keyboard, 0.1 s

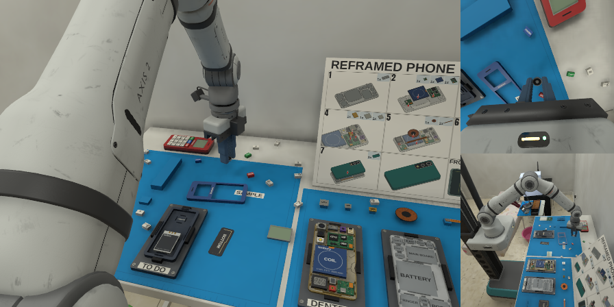R -32 470 723, 0 100 1, 58 -1 81, 19. Camera 518, -3 54 84, 100 6 0

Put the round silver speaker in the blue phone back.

> a12 r3 s21 e9 x4
